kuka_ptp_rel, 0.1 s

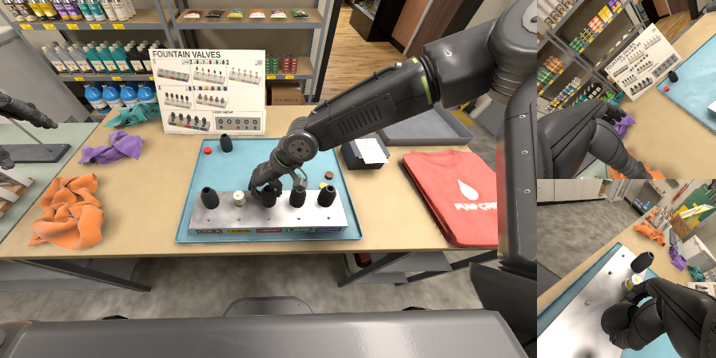R joints 121 19 -135 115 116 -22 -14, 404 -7 88, -2 -16 -99, 10 98 -16, 37, tips 13 14 104, 20 63 105, 6 64 105, -8 36 47, -18 35 43. L joints 45 114 -24 123 103 -65 24, 381 402 307, 0 0 -100, -100 0 0, 81, tips 13 10 103, 18 -89 104, 3 -89 105, -11 -90 102, -24 -88 86. Torso joints 666. Base. Head -1 53. Camera 125 0 528, 60 -2 -80, -2 -100 0

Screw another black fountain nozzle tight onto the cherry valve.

R: PTP_REL {A1 3.02, A2 -3.54, A3 -3.44, A4 0.99, A5 -1.17, A6 4.48, A7 7.20}
R: GRIP(22.1)
R: SET_thumb({thumb_x 0.4, thumb_y -0.9, thumb_z 0.5})
L: PTP_REL {A1 0.07, A2 0.04, A3 -0.07, A4 0.02, A5 0.03, A6 0.03, A7 -0.03}
